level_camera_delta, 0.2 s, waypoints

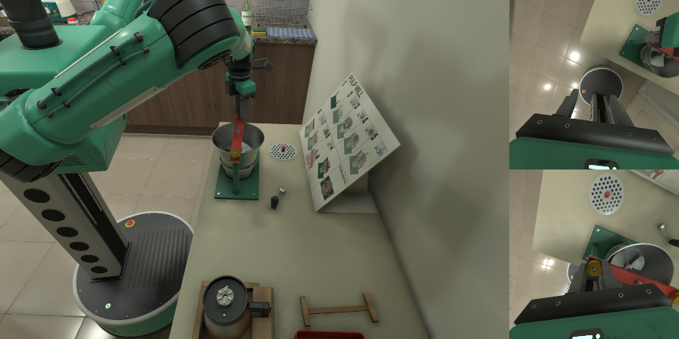R -36 445 748, 1 100 1, 51 0 -86, 29. L -213 313 858, -1 100 -1, 24 -1 -97, 60. Base. Camera 624, 1 68 73, 100 -2 0

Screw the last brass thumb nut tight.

R496499497498538501471 L499500499500500500500 B500500500
